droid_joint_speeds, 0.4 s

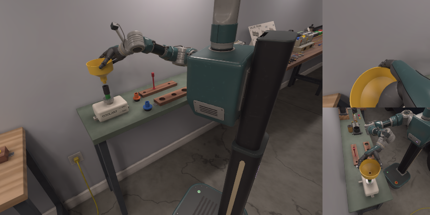R joints 74 24 -61 111 27 -85 128, 612 79 1116, 47 69 -55, 81 -58 -5, 96, tips 15 -18 120, 21 115 118, 4 113 123, -12 111 119, -28 104 102. Torso joints 659. Base. Camera -144 574 1389, 53 -66 -54, -80 -59 -6

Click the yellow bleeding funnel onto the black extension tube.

[-0.02, -0.02, -0.02, -0.02, -0.03, 0.01, 0.01, 0.00, 0.000, 0.000, 0.000, 0.000, 0.000, 0.000, 0.000, 0.000, 0.000, 0.000, 0.000, 0.000, 0.000, 0.000, 0.000, 0.000, 0.000, 0.000, 0.000]
